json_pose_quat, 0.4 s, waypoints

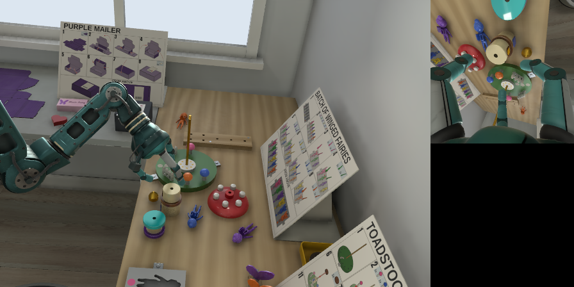R 475 72 123, 38 1 -93, -44 88 -16, 89, tips 0 -66 153, 39 23 153, -41 23 153. Base. Camera 313 -700 785, 29 76 -58, 95 -29 10
{"arm": {"position": [0.475, 0.072, 0.123], "rotation": [0.187, -0.238, 0.952, -0.039], "gripper": 0.089, "thumb": [0.000, -0.066, 0.153], "index": [0.039, 0.023, 0.153], "middle": [-0.041, 0.023, 0.153]}, "base": [0.000, 0.000, 0.000]}

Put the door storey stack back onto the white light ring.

{"arm": {"position": [0.468, 0.043, 0.130], "rotation": [0.185, -0.216, 0.957, -0.054], "gripper": 0.078, "thumb": [0.000, -0.047, 0.153], "index": [0.041, 0.023, 0.153], "middle": [-0.041, 0.024, 0.152]}}
